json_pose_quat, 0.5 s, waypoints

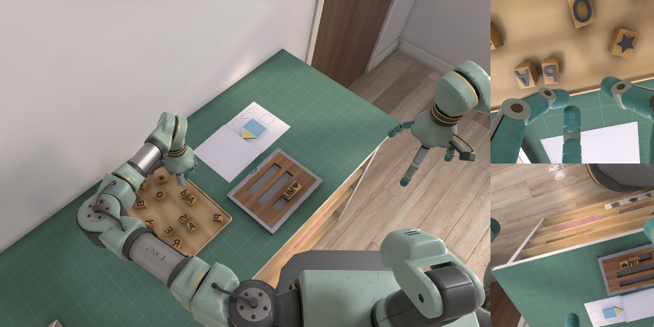R 423 -180 307, 0 0 -100, 0 100 0, 142, tips 0 -82 147, 71 41 147, -71 41 147. L 494 426 73, 0 1 -100, 44 90 1, 26, tips 0 40 146, 10 -6 147, -10 -6 146. Base. Camera -81 235 1046, 54 0 -84, 1 -100 1
{"right": {"position": [0.423, -0.180, 0.307], "rotation": [0.001, -0.001, -1.000, 0.000], "gripper": 0.142, "thumb": [0.000, -0.082, 0.147], "index": [0.071, 0.041, 0.147], "middle": [-0.071, 0.041, 0.147]}, "left": {"position": [0.494, 0.426, 0.073], "rotation": [0.001, 0.226, 0.974, 0.004], "gripper": 0.026, "thumb": [0.000, 0.040, 0.146], "index": [0.010, -0.006, 0.147], "middle": [-0.010, -0.006, 0.146]}, "base": [0.000, 0.000, 0.000]}

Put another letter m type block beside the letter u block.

{"left": {"position": [0.516, 0.594, 0.057], "rotation": [0.000, 0.156, 0.988, 0.000], "thumb": [0.000, 0.039, 0.146], "index": [0.011, -0.006, 0.147]}}
